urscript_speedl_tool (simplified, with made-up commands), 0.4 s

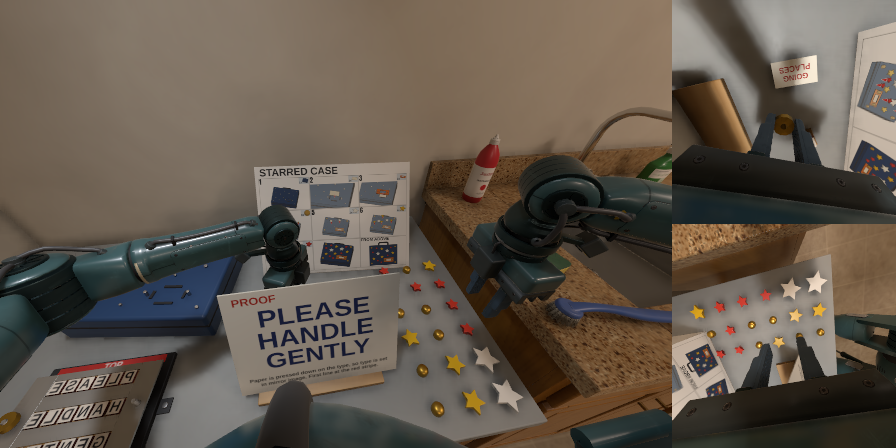R 244 343 230, 0 100 0, 15 0 -99, 35. L -100 474 325, 1 100 0, 29 0 96, 25. Base. Camera 537, 0 62 78, 100 0 0

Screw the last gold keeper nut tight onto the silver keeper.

right: speedl(in_tool([0.000, 0.000, 0.000, 0.00, 0.00, 0.00]), a=5)
right: rq_move(175)
left: speedl(in_tool([0.087, -0.039, -0.168, -0.02, 0.00, -1.79]), a=5)
left: rq_move(253)
set_base([0.000, 0.000, 0.000])
